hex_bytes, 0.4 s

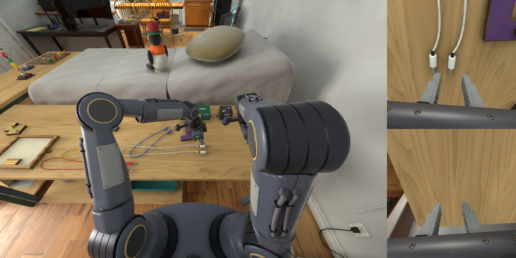R 259 506 381, 29 96 1, -4 0 100, 35. L 47 575 423, 29 96 1, -4 0 100, 35. Base. Head 0 49. Camera 645, 0 75 66, 100 0 0

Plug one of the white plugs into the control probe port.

800800800800800800AF187D7FE97E7FF81A801AE9800800800800800
